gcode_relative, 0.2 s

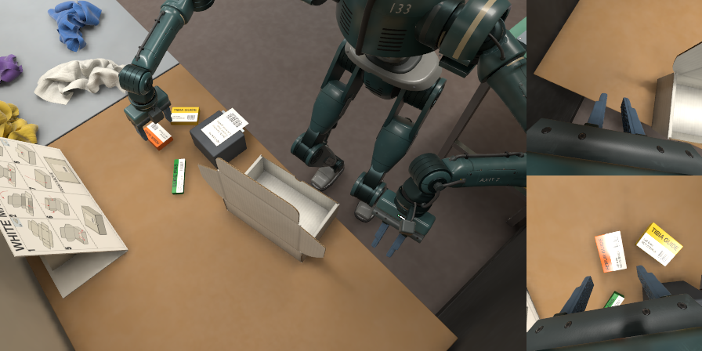R 584 -365 88, 0 -10 -99, -100 7 -1, 77. L 501 319 134, 48 3 -88, 4 -100 -1, 26. Base. Camera 856 346 1001, -33 -35 -88, -65 76 -7

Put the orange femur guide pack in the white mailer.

T1 G91 G1 X0.1 Y-2.5 Z-24.8 A0.0 B0.0 C-0.3 S77.1
